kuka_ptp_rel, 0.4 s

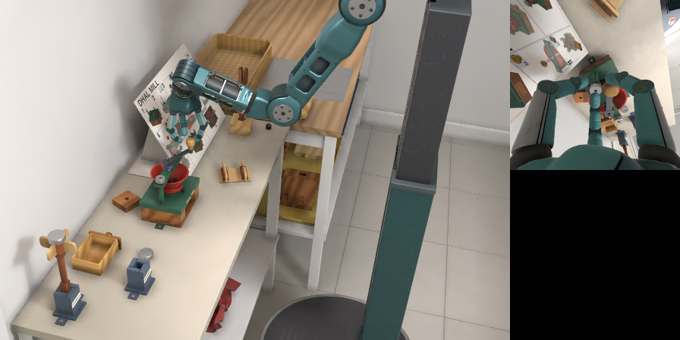R joints -7 22 89 -37 -93 -120, 524 -15 195, -1 0 -100, -48 88 0, 31, tips 0 -21 152, 24 14 153, -19 11 152. Torso joints 835. Base. Camera -32 1494 1229, 18 -79 -58, -97 -25 4

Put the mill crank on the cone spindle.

PTP_REL {A1 0.19, A2 1.30, A3 -2.10, A4 0.35, A5 1.57, A6 -0.65}
GRIP(12.5)
SET_index({index_x -3.9, index_y -2.2, index_z -1.2})
